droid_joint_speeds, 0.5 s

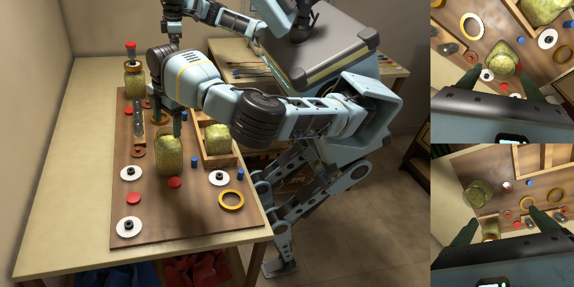R joints 124 52 -65 106 100 -115 57, 475 -286 241, 0 0 -100, 1 100 0, 110. L joints 136 23 -95 87 -76 92 -86, 543 91 181, 1 0 -100, -50 87 0, 84. Torso joints 357. Base. Camera 595 833 735, -20 -74 -64, -97 22 5

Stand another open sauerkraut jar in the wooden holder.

[0.00, 0.00, 0.00, 0.00, 0.00, 0.00, 0.00, 0.00, -0.11, 0.01, -0.05, 0.05, -0.10, -0.10, 0.03, 0.23, 0.000, 0.000, 0.000, 0.000]
